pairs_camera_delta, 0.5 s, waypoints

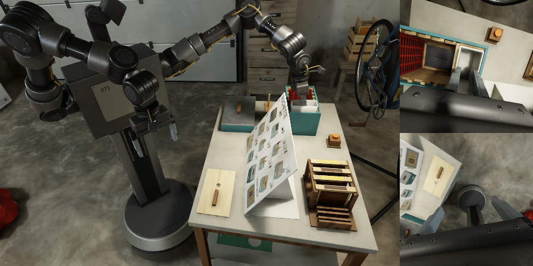R -135 37 815, 10 76 64, -85 41 -35, 110. L 471 -139 1156, 34 75 57, -19 65 -74, 27. Base. Camera 846, -10 -76 -64

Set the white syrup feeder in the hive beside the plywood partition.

R: position x=+0 y=+0 z=+0 | L: position x=+4 y=+36 z=+30 rotation rx=-0.1 ry=+0.1 rz=+0.0 grip=+3 | base forward=+0 left=+0 turn_left=+0.0
